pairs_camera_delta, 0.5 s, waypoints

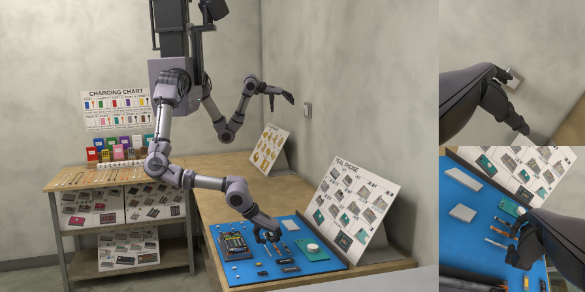R 174 351 1234, 5 97 22, 100 -5 -1, 4, tips 15 33 108, 22 60 110, 5 44 74, -11 40 66, -27 38 59. L 344 -218 1892, 43 83 37, -90 35 26, 96, tips 15 12 123, 26 -105 124, 5 -106 125, -16 -106 122, -40 -102 103. Base. Camera 665, -5 -97 -22

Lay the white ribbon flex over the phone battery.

R: position x=+2 y=+28 z=+9 rotation rx=-0.2 ry=+0.1 rz=-0.1 thumb thumb_x=+0 thumb_y=+1 thumb_z=+0 index index_x=+0 index_y=-1 index_z=+0 middle middle_x=+0 middle_y=+0 middle_z=+0 ring ring_x=+0 ring_y=+0 ring_z=+0 little little_x=+0 little_y=+0 little_z=+0 | L: position x=+0 y=+0 z=+0 thumb thumb_x=+0 thumb_y=+0 thumb_z=+0 index index_x=+0 index_y=+0 index_z=+0 middle middle_x=+0 middle_y=+0 middle_z=+0 | base forward=+0 left=+0 turn_left=+0.0
